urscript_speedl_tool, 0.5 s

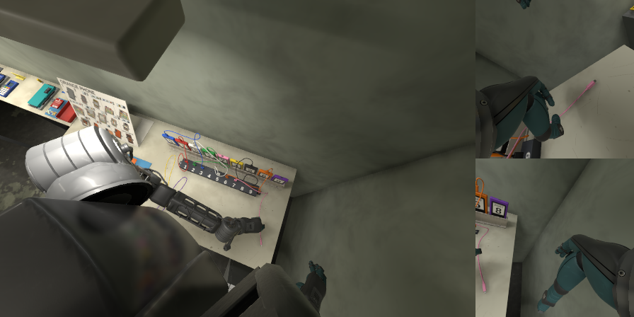R 231 713 -212, -1 100 -1, 80 1 59, 96, tips 15 -12 123, 21 106 124, 4 106 125, -13 107 122. L 76 892 -41, 8 98 20, -99 7 8, 11, tips 17 -29 106, 18 -66 108, 6 -44 74, -10 -40 66. Base. Camera 971, 0 95 31, 100 0 0

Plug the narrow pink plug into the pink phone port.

speedl(in_tool([0.000, 0.000, 0.000, 0.00, 0.00, 0.00]), a=5) # right
rq_move(0) # right
set_thumb([0.000, 0.000, 0.000]) # right
set_index([0.000, 0.000, 0.000]) # right
set_middle([0.000, 0.000, 0.000]) # right
set_ring([0.000, 0.000, 0.000]) # right
speedl(in_tool([0.107, -0.078, 0.073, -0.08, 0.51, -0.11]), a=5) # left
rq_move(225) # left
set_thumb([0.000, 0.000, 0.000]) # left
set_index([0.000, 0.000, 0.000]) # left
set_middle([0.000, 0.000, 0.000]) # left
set_ring([0.000, 0.000, 0.000]) # left
set_base([0.000, 0.000, 0.000])
